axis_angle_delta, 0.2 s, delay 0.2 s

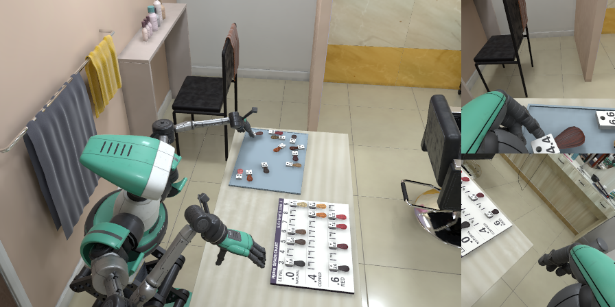R 502 -206 1171, 1 1 -100, 92 38 1, 96, tips 15 -12 123, 21 106 124, 4 106 125, -13 107 122, -28 104 102. L 274 816 879, 43 25 -87, 50 -86 0, 13, tips 15 -26 125, 16 -63 126, 7 -44 69, -10 -40 61, -21 -39 55. Base. Camera 735 -1010 2191, -24 76 -61, 96 28 -2

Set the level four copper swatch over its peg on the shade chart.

right position: 0.0 0.0 0.0; thumb: 0.0 0.0 0.0
left position: 1.9 -3.1 2.2; rotation: 0.06 0.01 -1.00 1.0; gripper: 0.0; thumb: 0.1 -0.6 -0.1; index: 0.1 0.6 -0.1; middle: 0.0 0.0 -0.2; ring: 0.0 -0.1 -0.1; little: 0.0 -0.1 -0.1
base: 0.0 0.0 0.0
